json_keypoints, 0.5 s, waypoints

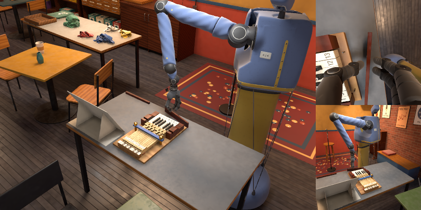R 141 -637 73, -1 1 -100, -79 61 1, 23, tips 0 -23 176, 15 22 178, -15 22 178. Base. Camera 1926 -308 1293, -81 -20 -55, -26 97 2
{"arm": {"points": [141.7, -638.6, 193.2, 157.8, -650.4, 72.9, 124.1, -624.2, 73.4], "thumb": [0.0, -23.0, 176.3], "index": [15.2, 22.4, 178.1], "middle": [-15.2, 21.9, 177.8]}, "base": [0.0, 0.0, 0.000]}

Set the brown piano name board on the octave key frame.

{"arm": {"points": [142.1, -638.2, 167.3, 158.3, -650.2, 47.1, 124.5, -623.9, 47.6], "thumb": [0.0, -23.3, 176.4], "index": [15.2, 22.2, 177.6], "middle": [-15.2, 22.5, 178.6]}, "base": [0.1, 0.0, 0.000]}
